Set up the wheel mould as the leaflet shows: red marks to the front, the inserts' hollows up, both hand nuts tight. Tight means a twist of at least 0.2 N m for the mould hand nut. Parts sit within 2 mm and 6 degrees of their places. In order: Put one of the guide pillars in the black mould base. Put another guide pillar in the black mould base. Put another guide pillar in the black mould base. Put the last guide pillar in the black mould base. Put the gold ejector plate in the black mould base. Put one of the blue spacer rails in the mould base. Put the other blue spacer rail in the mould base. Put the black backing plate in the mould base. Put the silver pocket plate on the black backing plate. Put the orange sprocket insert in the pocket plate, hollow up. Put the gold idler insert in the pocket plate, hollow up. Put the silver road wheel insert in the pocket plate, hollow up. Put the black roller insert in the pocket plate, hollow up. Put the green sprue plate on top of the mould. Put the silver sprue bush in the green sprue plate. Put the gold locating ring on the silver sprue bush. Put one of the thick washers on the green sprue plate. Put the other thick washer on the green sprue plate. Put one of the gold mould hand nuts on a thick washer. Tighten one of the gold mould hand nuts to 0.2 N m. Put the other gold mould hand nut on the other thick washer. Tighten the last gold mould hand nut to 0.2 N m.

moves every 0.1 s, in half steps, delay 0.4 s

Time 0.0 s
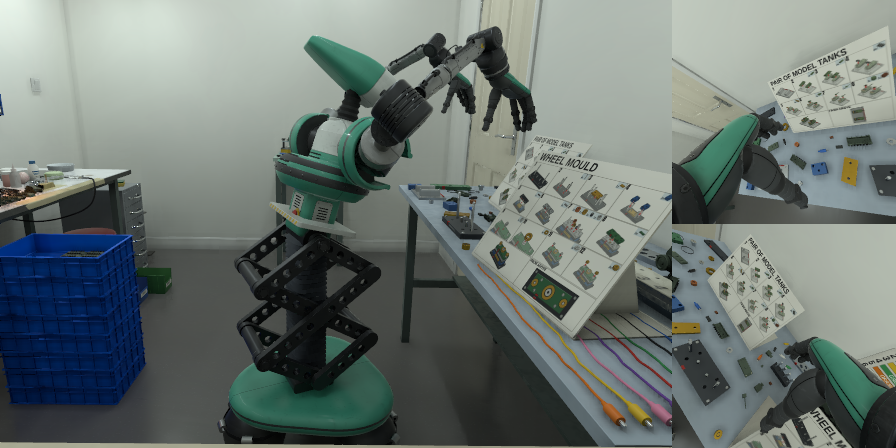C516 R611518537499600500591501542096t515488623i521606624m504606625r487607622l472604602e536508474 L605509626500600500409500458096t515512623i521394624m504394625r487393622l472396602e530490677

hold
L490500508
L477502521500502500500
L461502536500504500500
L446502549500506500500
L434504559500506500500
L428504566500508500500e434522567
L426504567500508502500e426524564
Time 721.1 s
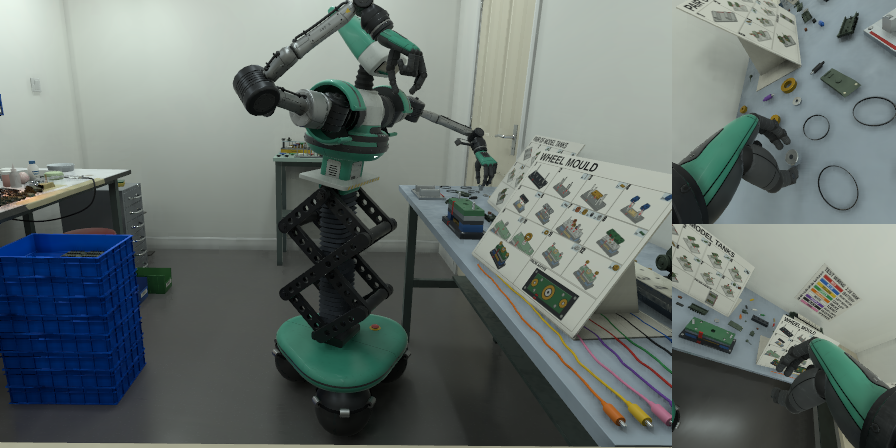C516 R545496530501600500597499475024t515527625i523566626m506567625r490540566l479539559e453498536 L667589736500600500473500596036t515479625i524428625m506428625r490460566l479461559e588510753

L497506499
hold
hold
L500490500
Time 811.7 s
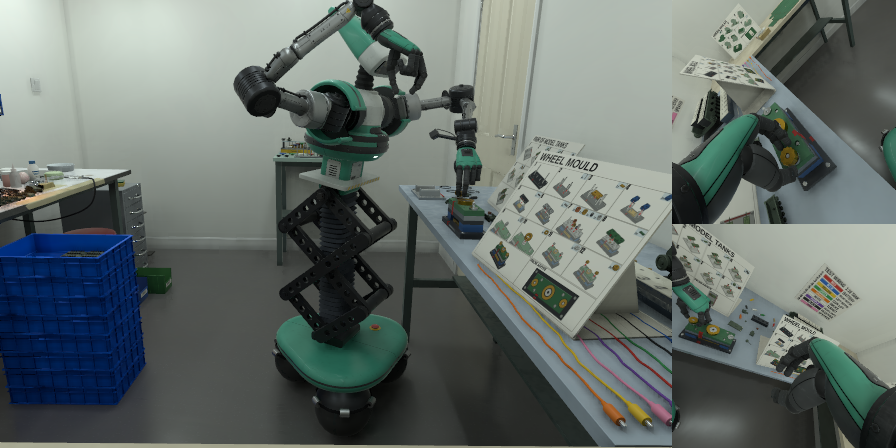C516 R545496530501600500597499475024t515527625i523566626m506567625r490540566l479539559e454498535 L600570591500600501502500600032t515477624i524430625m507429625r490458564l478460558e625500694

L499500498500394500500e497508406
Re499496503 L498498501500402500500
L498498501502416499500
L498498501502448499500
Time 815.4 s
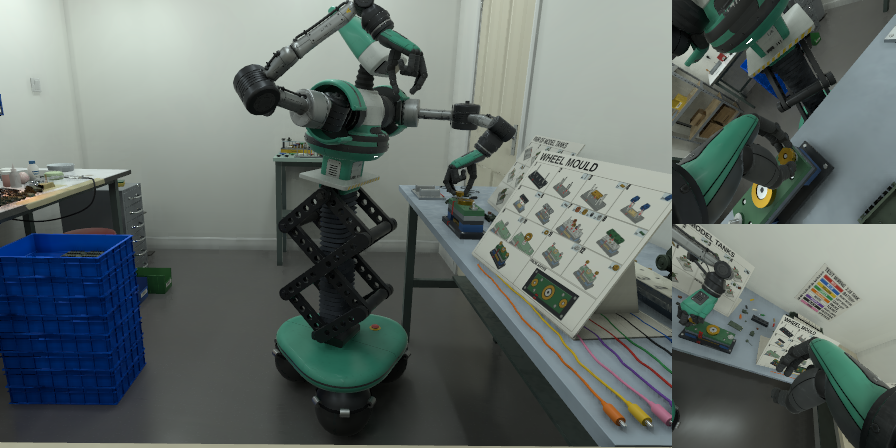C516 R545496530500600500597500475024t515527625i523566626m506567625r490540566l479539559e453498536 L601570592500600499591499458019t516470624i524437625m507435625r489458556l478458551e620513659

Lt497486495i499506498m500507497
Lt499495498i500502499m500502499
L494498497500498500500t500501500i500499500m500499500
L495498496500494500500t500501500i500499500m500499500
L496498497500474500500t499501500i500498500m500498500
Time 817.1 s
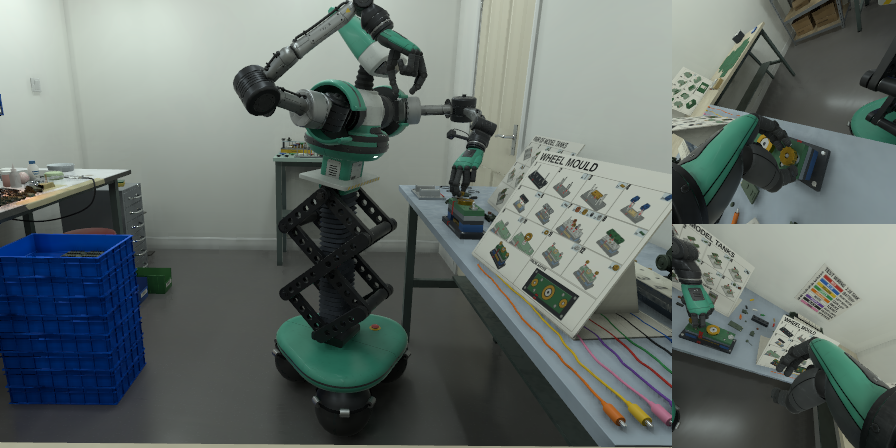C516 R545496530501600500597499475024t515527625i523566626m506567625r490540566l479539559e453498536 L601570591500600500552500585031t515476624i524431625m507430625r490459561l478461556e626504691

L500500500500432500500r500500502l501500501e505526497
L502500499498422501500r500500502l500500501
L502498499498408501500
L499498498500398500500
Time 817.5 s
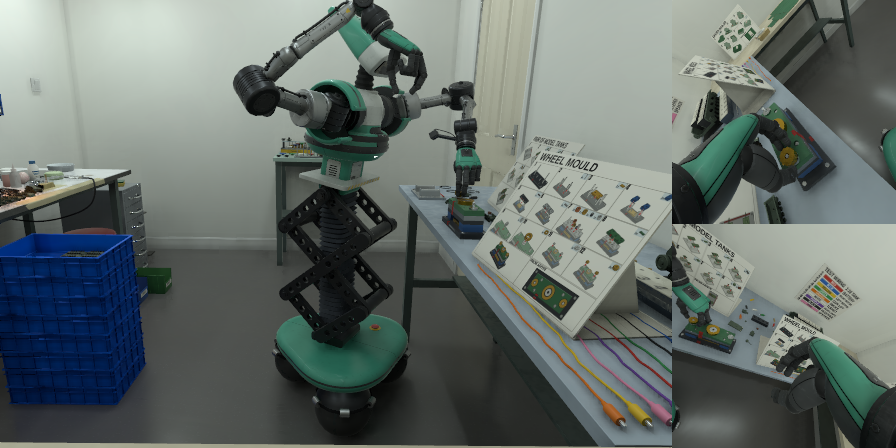C516 R545496530501600500597499475024t515527625i523566626m506567625r490540566l479539559e453498535 L600570591500600500503500600032t515476624i524430625m507430625r490459564l479461559e624496693

L498498496500394500500e497506411
L499498498499398498500
L498500501502410499500
L498500501502436499500e488506436
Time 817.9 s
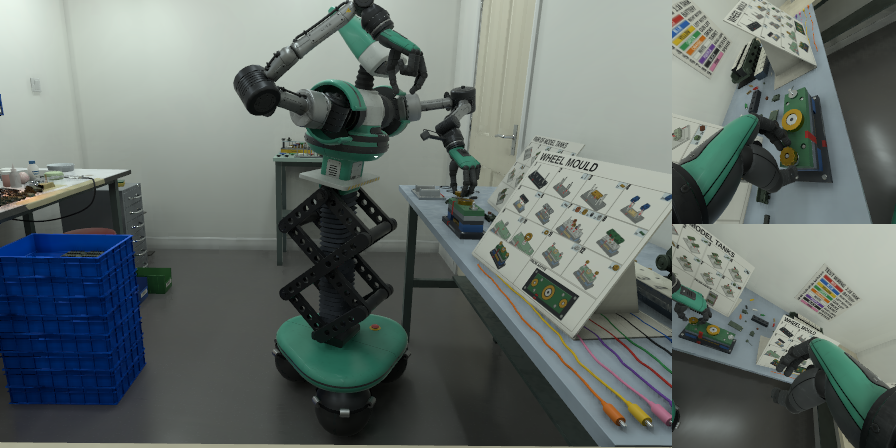C516 R545496530501600500597499475024t515527625i523566626m506567625r490540566l479539559e454498535 L601570591499600500442499581032t515476624i524430625m507430625r490459565l478461560e625500685

L498500501502470499500
hold
hold
hold
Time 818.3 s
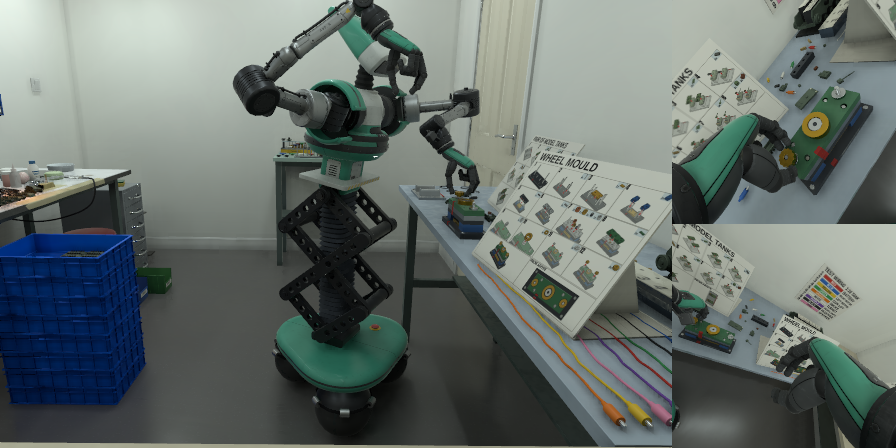C516 R545496530501600500597499475024t515527625i523566626m506567625r490540566l479539559e454498535 L601570591499600499405500531032t515476624i524430625m507430625r490459566l478461560e623502669

Lt500496500i500503500m500504500
hold
L500500500500502500500t500496500m500504500
L500500500500506500500t500497500i500503500m500504500
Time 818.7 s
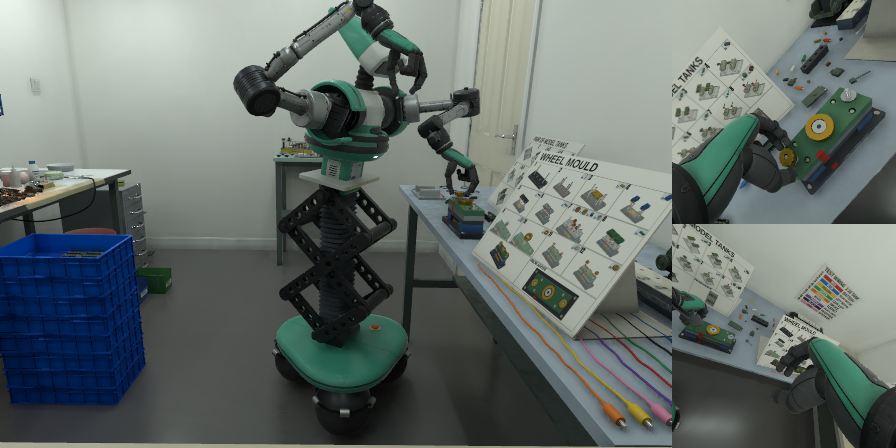C516 R545496530501600500597499475024t515527625i523566626m506567625r490540566l479539559e454498535 L601570591500600499404500528032t515476624i524430625m507430625r490459566l478461560e623502667

L501500502500526500500t500501500
L501500502500552500500i500503500m500499500
L501500502500580500500t500495499i500501500m499502499e512490576
L501500502502600499500t501480494i499506498m499509496r500500498l501500498
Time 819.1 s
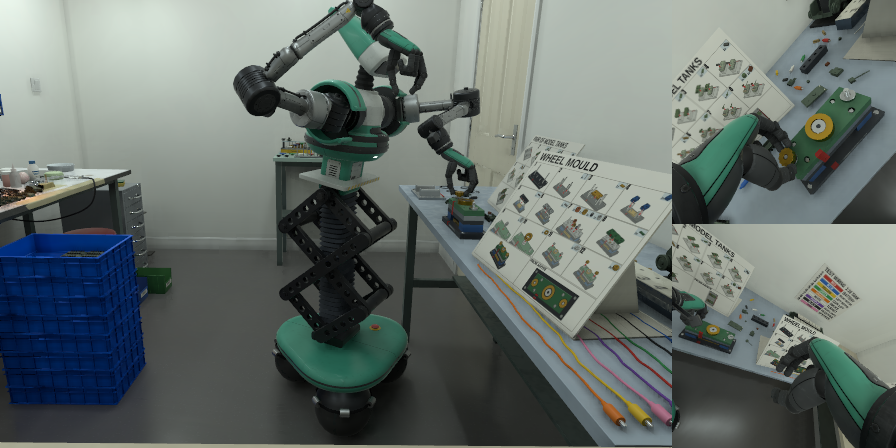C516 R545496530501600500597499475024t515527625i523566626m506567625r490540566l479539559e454498535 L601570591500600499404500530024t515473624i524433625m507434625r490459566l478461560e623502668

L501498502502606499500t503468488i498512496m499515494r500500497e505492593
L503498501500604500500t503465485i498514495m499516493l501500497
L504498498498592501500t502467486i498514495r500500497e495480550
L504498498498578501500i498515495m500516493r500500497l501500498
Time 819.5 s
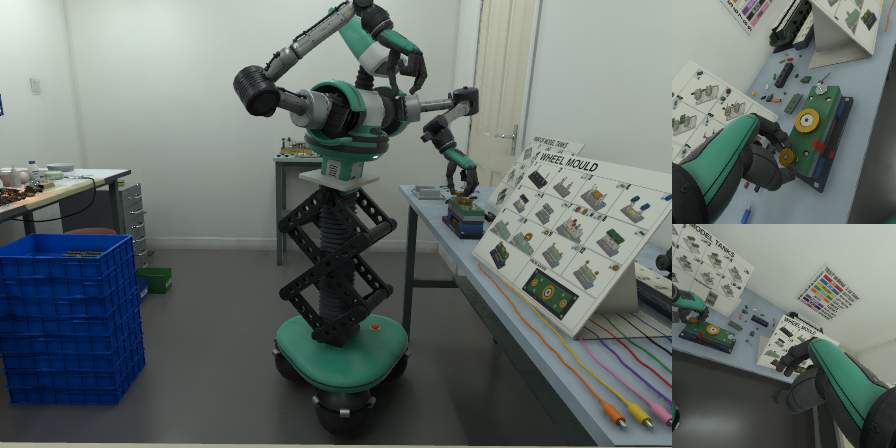C516 R545496530501600500597499475024t515527625i523566626m506567625r490540566l479539559e454498535 L600571591500600501434499575021t516472624i524436625m506436624r490459565l478461559e625501682

L504498498500572500500t500471488i498513496m501514494l501500498
L504498498500570500500t499473490i498512496m501513495r500499497l500500498
L504498498498570501500t499476491i498510497m500511496l500500498e507544501
L501498497498570501500t498479492i498508497m499510496r500499497l500500498
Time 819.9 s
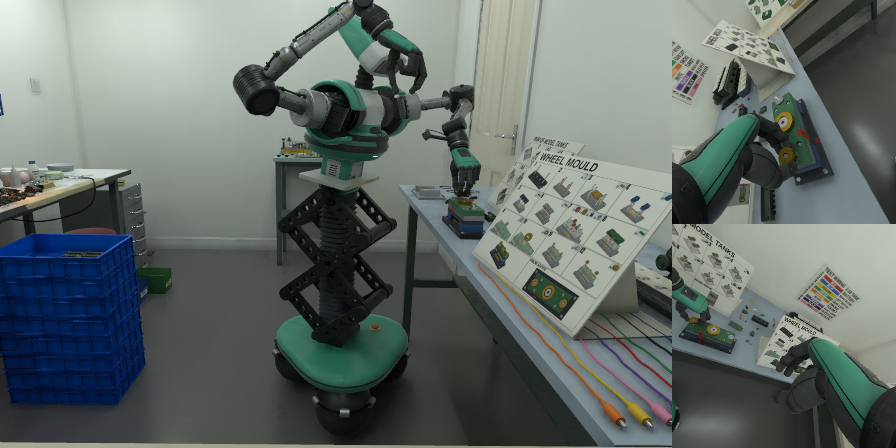C516 R545496530501600500597499475024t515527625i523566626m506567625r490540566l479539559e453498536 L600571592500600501496499600018t518470624i524437624m505437624r490460561l479460556e625498693

L501498497501580502500t497482494i499507498m499508497r500499497l500499498
L501500497501594502500t497483495i499506498m500508497l500499498
L499500498501604502500i499507498
L499498498500608500500i499508498r500499499l500499499e493526413
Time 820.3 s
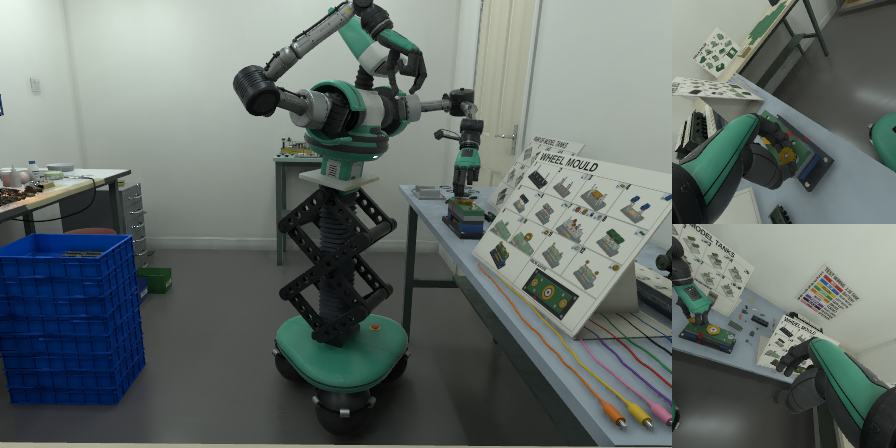C516 R545496530501600500597499475024t515527625i523566626m506567625r490540566l479539559e454498535 L600571591501600500546500589019t518470624i523437625m506437625r490459558l479460554e626505692

L499498498502610499500t497482494m500509496l500499499
L496498497502610499500e479504398
L496500497503602501500
L496498497503590501500
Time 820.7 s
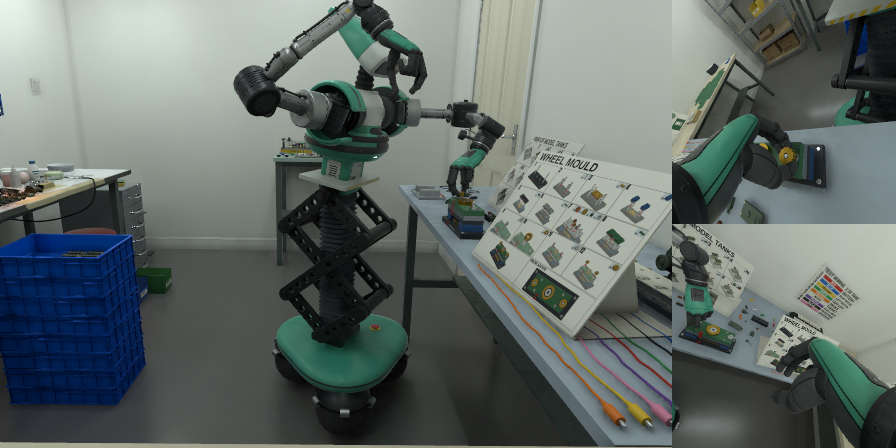C516 R545496530501600500597499475024t515527625i523566626m506567625r490540566l479539559e454498535 L601571591501600499594499534019t517470624i524436625m506436625r490458556l478459552e626514679

L496498497502560499500e480494447
L497498499502526499500
hold
Lt497483495i498506498
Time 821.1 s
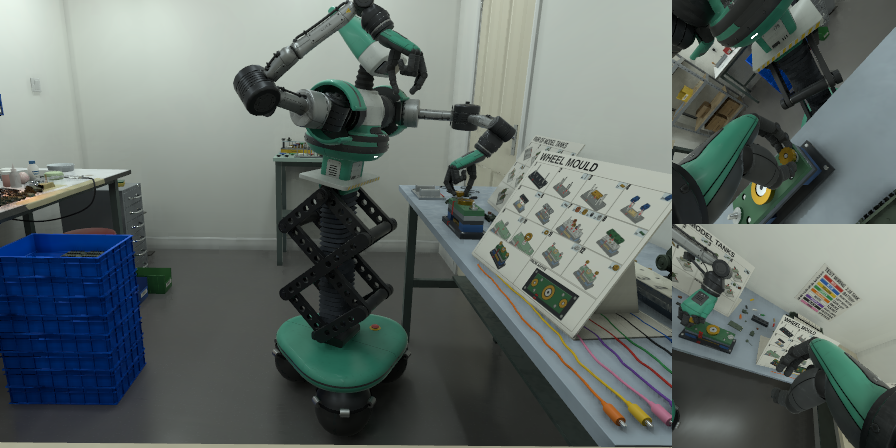C516 R545496530501600500597500475024t515527625i523566626m506567625r490540566l479539559e454498535 L601571591500600499592500462019t516471624i524437625m506437625r490457556l478458551e621515660

Lt497484495m500508497
Lt499492498i499503499m500504499
Lt501500500i501500500m499500500
Lt500501500i501499500m500499500
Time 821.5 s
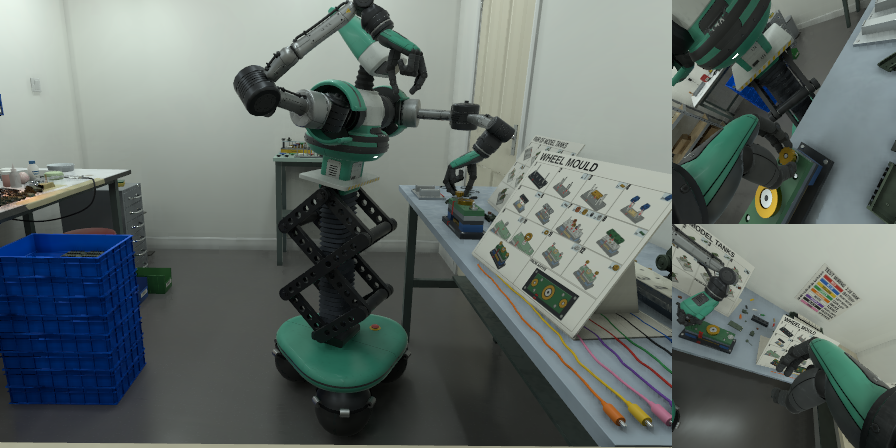C516 R545496530501600500597500475024t515527625i523566626m506567625r490540566l479539559e454498535 L601571591500600499587500451019t516471624i523437625m506436625r490457556l478458551e620514657

L496498497500498500500t500501500i500498500m500498500
L497500499500482500500t499501500i500498500m501498500
L498500501500458500500t499502500i500497500m500496500
L501500502500432500500t500503499i500496500e520502557
L501500502498408501500t500503499i500498500
L501498502498396501500m500499500e523494597
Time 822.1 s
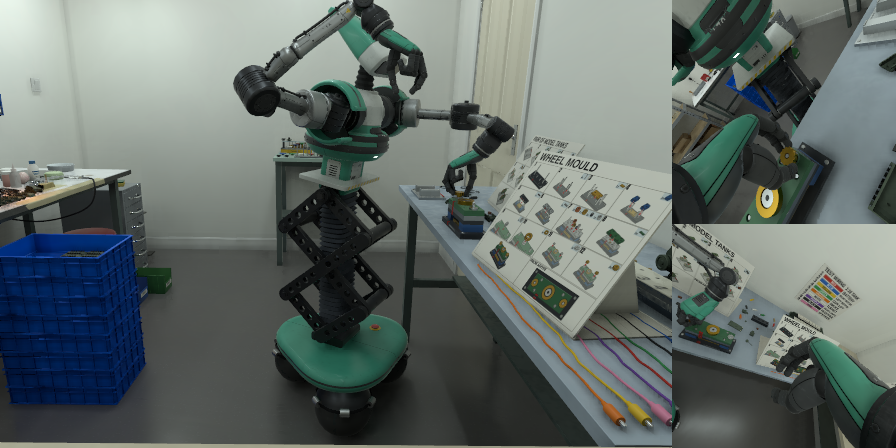C516 R545496530501600500597499475024t515527625i523566626m506567625r490540566l479539559e454498535 L601571591500600499590499456024t516474625i524434625m506434625r490457556l478458551e620514658

L501498502498392501500i500499500m500499500r500503503l500500503
L503498501498390501500m500499500r500502506l500501503e510478595
L503500501496390502500t499500500m500499500r500501505l501502506
L500498500496400502500t499500501r500500503l501501503e498450563
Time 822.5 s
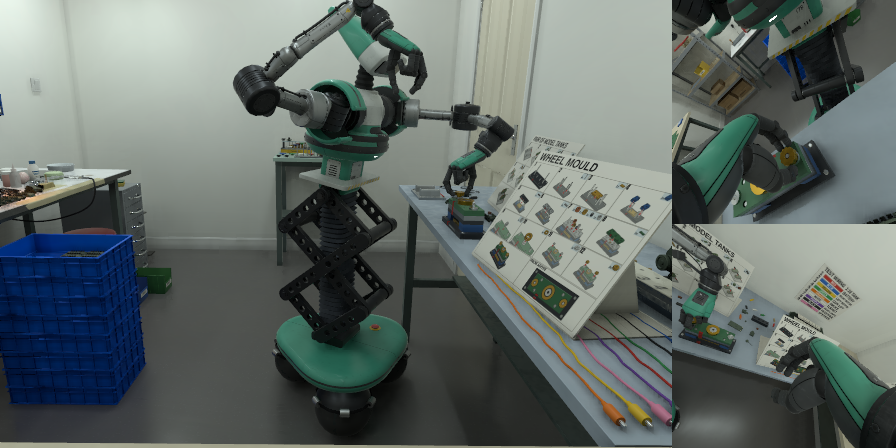C516 R545496530501600500597499475024t515527625i523566626m506567625r490540566l479539559e453498536 L601571591501600500599499517031t516477624i524431625m506431625r490457556l478458551e625514674

L498496501496416502500r500500502l500500503
L500498500498424501500r500500502l500500502e492436523
L500500500498428501500r500500502e493460508
L498498501500428500500r500500502e497488504
